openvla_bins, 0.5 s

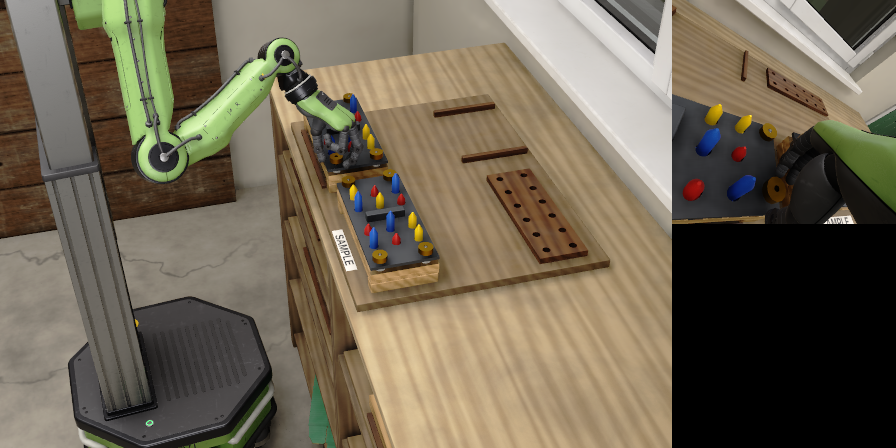R -2 -129 1772, 0 86 51, 96 15 -25, 35, tips 15 22 125, 24 72 126, 6 72 126, -10 40 66. Base. Camera 1060, -4 -80 -60

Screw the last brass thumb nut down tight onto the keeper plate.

130 117 142 127 108 114 93 128 128 128 128 128 128 128 128 128 128 128 128 128 128 128
